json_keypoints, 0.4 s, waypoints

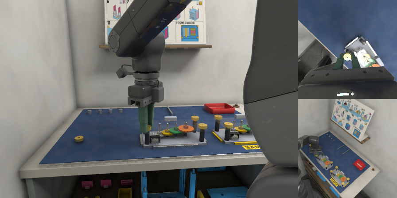R 300 273 871, 0 0 -100, 97 -25 0, 22. Base. Camera -165 143 1074, 94 25 -25, 26 -97 0
{"arm": {"points": [300.3, 272.9, 990.8, 279.6, 278.3, 870.8, 320.6, 267.9, 870.8]}, "base": [0.0, 0.0, 0.000]}

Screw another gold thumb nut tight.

{"arm": {"points": [300.8, 272.4, 991.1, 273.9, 262.1, 871.2, 327.4, 282.5, 871.1]}, "base": [-0.2, 0.4, -0.001]}
